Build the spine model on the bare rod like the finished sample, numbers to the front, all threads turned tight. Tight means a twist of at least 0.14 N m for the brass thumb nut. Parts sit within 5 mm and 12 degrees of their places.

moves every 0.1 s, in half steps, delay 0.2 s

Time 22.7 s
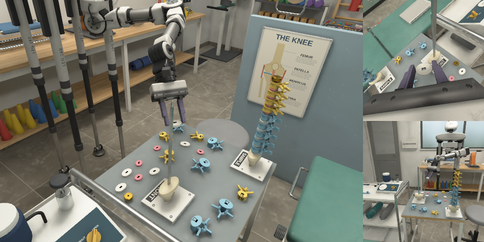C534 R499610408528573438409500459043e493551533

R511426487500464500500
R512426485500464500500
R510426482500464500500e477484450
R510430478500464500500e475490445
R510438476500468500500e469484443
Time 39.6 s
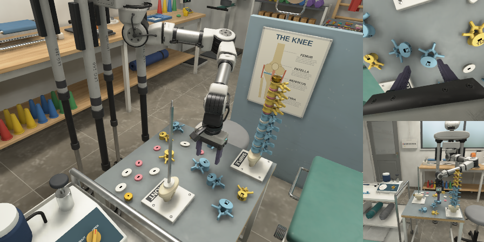C534 R530660423500600500428500569068e547576509

R496528511500530500500
R498518506500512500500
R499506502
hold
hold
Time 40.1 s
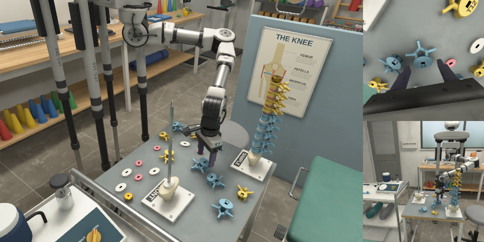C534 R530665426500600500457500590068e547577511

R498518499
R497534497
R497536497
R499526497
hold
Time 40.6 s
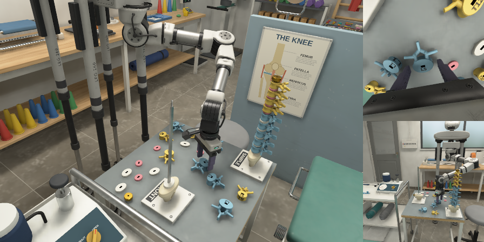C534 R529671426500600500456500590068e547580510

R498504499
hold
R500500500500502500479
hold
hold
hold
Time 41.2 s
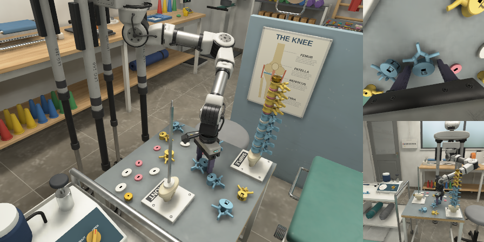C534 R529673426500600500457500590068e547581509

hold
R500500500500498500491
hold
hold
R500476500e501494504
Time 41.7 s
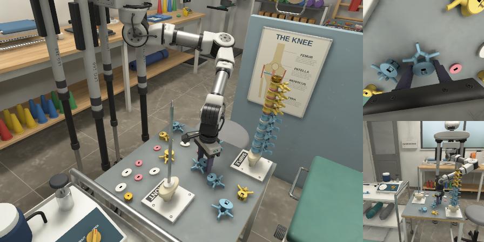C534 R529672426500600500456500590052e547581509

R496450501
R481426500500490500500
R466414499500478500500
R452410498500456500500
R442410497500436500500
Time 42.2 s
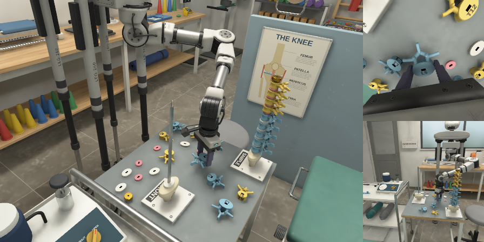C534 R526661426500600499452500588052e547574511

R438412496500426500500
R437414493499424502500
R437414491499424502500
R441412488499424502500
R446408484499424502500
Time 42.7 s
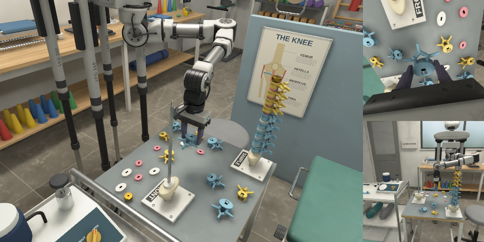C534 R511637425500600500410500545052e546562507

R450406479499424502500
R458406475499424502500
R467404472500426500500
R473402467500426500500
R479400463499424502500e478458465
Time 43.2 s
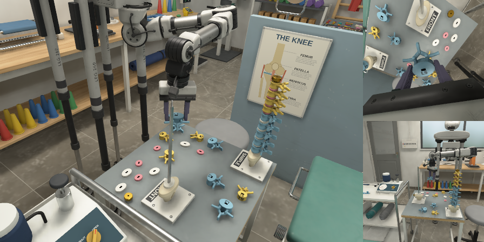C534 R498612420500600500403500476052e542547499

R486402461499424502500e481474462
R493406459499428502500e476464464
R495414458500450500500e471456467
R497424461500476500500e477478462
R500444468500492500500e490504463
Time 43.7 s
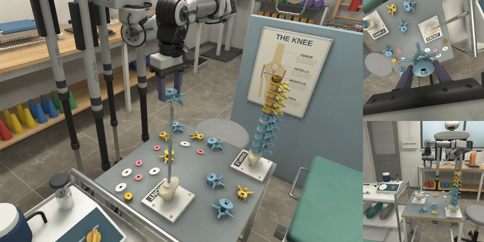C534 R494586410500600500438500421052e536535489

R502462475e493506472
R502482488
R499494497
hold
hold
